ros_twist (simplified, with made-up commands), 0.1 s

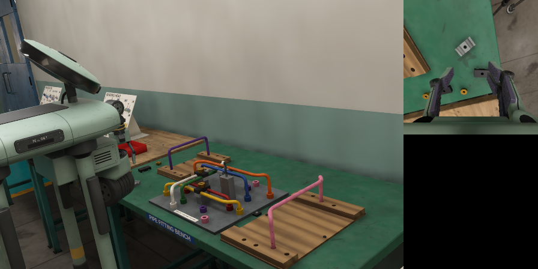R 458 371 98, 0 0 -100, -95 31 0, 71. Base. Camera -290 -1213 652, 58 77 -27, 77 -62 -13

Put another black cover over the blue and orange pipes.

twist: {linear: {x: -0.063, y: 0.158, z: -0.112}, angular: {x: -0.04, y: 0.07, z: -0.16}}
gripper: {position: 0.071}
cmd_vel: {linear: {x: 0.000, y: 0.000}, angular: {z: 0.00}}
